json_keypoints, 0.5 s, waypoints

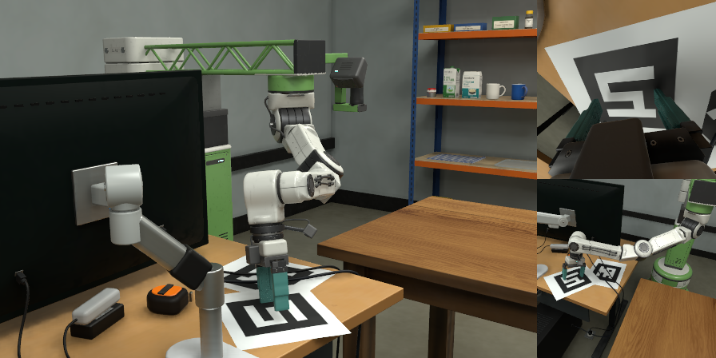R 738 -584 766, 19 -12 -97, -82 52 -23, 94. Camera 1476 -1463 1250, -63 75 -20, 76 64 -2
{"arm": {"points": [714.4, -569.6, 882.5, 784.4, -614.1, 778.8, 691.1, -554.5, 752.6]}}

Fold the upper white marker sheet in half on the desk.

{"arm": {"points": [698.6, -587.7, 871.0, 746.8, -617.9, 751.0, 650.3, -557.2, 751.1]}}
